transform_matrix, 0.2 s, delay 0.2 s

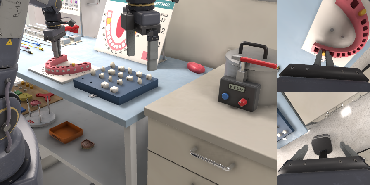R 443 -139 253, 0 1 -100, -12 -99 -1, 110. L 465 613 56, 0 0 -100, -75 -66 0, 12. Base. Camera 35 -781 511, 48 77 -42, 85 -53 -1
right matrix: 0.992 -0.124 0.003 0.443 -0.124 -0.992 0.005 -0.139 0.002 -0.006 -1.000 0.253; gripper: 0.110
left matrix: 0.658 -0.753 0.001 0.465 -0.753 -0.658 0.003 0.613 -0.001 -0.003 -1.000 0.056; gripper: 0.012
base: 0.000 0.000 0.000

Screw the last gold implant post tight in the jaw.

right matrix: 0.992 -0.124 0.003 0.443 -0.124 -0.992 0.006 -0.139 0.002 -0.006 -1.000 0.253
left matrix: -0.207 -0.978 -0.001 0.465 -0.978 0.207 -0.002 0.614 0.002 0.000 -1.000 0.056; gripper: 0.000
